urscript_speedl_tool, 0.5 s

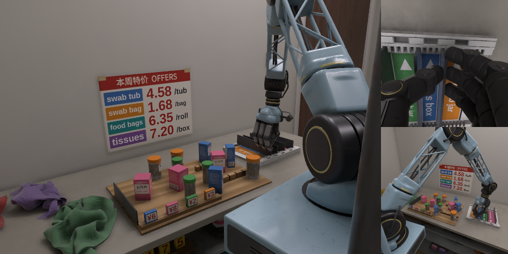R 321 430 1167, -11 99 -5, -81 -11 -58, 0, tips 0 -12 176, 30 10 178, 0 9 179, -30 9 178. Camera 499, -1 28 96, 100 4 0

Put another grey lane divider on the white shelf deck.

speedl(in_tool([-0.003, -0.002, 0.015, -0.01, 0.04, 0.00]), a=5)
rq_move(255)
set_thumb([0.000, 0.000, 0.000])
set_index([0.000, 0.000, 0.000])
set_middle([0.000, 0.000, 0.000])
set_ring([0.000, 0.000, 0.000])
